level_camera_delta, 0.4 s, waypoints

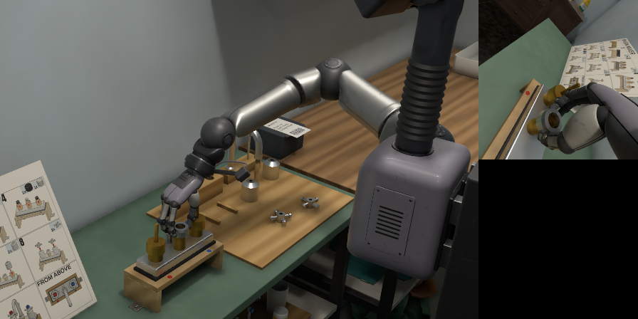R -63 792 1265, 0 100 0, -75 0 -66, 28, tips 13 18 104, 20 59 105, 5 59 105, -8 36 47. Base. Camera 928, 3 45 89, 100 -7 0

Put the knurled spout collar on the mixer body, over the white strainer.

R500502500500500500485t501513497i499493498m500493498r500500500 B500500500
